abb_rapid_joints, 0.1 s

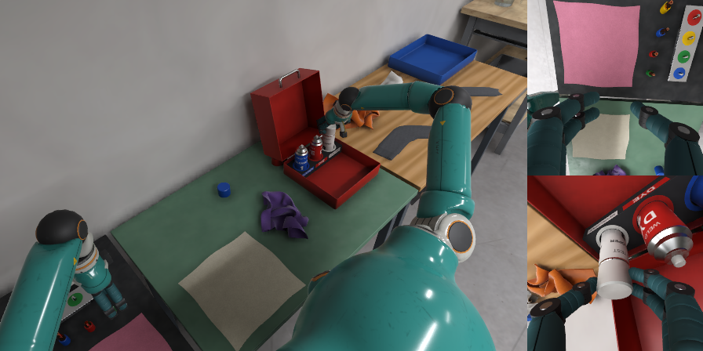R joints -31 130 28 84 -82 42 142, 571 -562 136, 45 -28 -85, 52 86 -1, 35, tips 0 -28 145, 12 24 146, -12 25 146. L joints 131 93 -94 106 -67 94 39, 449 335 238, -1 -1 -100, 100 0 -1, 39, tips 0 29 146, 12 -28 147, -12 -28 147. Torso joints 426. Base. Camera -44 335 948, 53 -48 -70, -69 -72 -2
T_ROB_R: MoveAbsJ [-31.2,129.9,27.7,83.7,-81.8,41.7,141.6], vmax, fine, tool0;
T_ROB_R: g_MoveTo 35.1;
T_ROB_R: Set_thumb [0.0,-27.9,145.1];
T_ROB_R: Set_index [11.5,24.1,146.1];
T_ROB_R: Set_middle [-11.5,24.6,146.4];
T_ROB_L: MoveAbsJ [130.6,92.5,-93.7,105.5,-67.1,94.3,39.1], vmax, fine, tool0;
T_ROB_L: g_MoveTo 39.4;
T_ROB_L: Set_thumb [0.0,28.7,145.7];
T_ROB_L: Set_index [11.5,-27.8,146.6];
T_ROB_L: Set_middle [-11.5,-27.9,146.6];
Set_torso [426.5];
Set_base [0.0,0.0,0.0];

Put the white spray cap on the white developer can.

T_ROB_R: MoveAbsJ [-32.3,130.4,27.6,83.6,-81.8,40.4,142.0], vmax, fine, tool0;
T_ROB_R: g_MoveTo 20.5;
T_ROB_R: Set_thumb [0.0,-6.0,137.6];
T_ROB_R: Set_index [11.5,6.4,140.3];
T_ROB_R: Set_middle [-11.5,6.9,140.4];
T_ROB_L: MoveAbsJ [130.5,92.4,-93.7,105.4,-67.1,94.3,39.1], vmax, fine, tool0;
T_ROB_L: g_MoveTo 39.8;
T_ROB_L: Set_thumb [0.0,29.0,145.8];
T_ROB_L: Set_index [11.5,-28.2,146.7];
T_ROB_L: Set_middle [-11.5,-28.2,146.7];
Set_base [0.0,-0.2,0.0];
